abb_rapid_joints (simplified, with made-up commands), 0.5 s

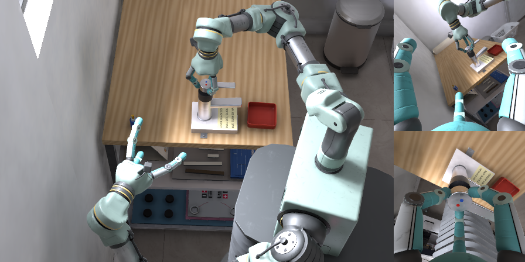R joints 89 60 -70 115 -135 137 -11, 426 -316 186, 1 -1 -100, -96 -28 -1, 34, tips 0 -24 146, 22 13 146, -21 12 146. L joints 51 25 -17 104 -91 91 -151, 461 41 335, -11 -99 -7, -99 11 -2, 142, tips 0 82 147, 71 -41 147, -71 -41 147. Torso joints 308. Base. Camera 126 766 1535, 17 -55 -82, -95 -31 1
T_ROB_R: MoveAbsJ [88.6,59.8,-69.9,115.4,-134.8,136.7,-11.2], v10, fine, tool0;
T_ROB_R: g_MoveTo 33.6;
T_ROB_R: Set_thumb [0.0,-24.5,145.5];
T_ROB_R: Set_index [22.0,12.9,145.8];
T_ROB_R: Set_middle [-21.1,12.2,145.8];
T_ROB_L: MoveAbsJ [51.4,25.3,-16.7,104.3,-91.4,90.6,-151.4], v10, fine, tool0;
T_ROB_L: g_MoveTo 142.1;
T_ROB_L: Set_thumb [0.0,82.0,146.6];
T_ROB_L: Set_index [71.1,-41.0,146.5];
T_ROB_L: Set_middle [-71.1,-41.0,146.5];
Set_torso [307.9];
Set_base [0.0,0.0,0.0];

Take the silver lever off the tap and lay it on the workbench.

T_ROB_R: MoveAbsJ [90.5,68.4,-72.8,111.9,-133.8,134.9,-21.4], v150, fine, tool0;
T_ROB_R: g_MoveTo 18.4;
T_ROB_R: Set_thumb [0.0,9.7,124.4];
T_ROB_R: Set_index [-20.1,-11.0,111.8];
T_ROB_R: Set_middle [19.9,-10.8,110.8];
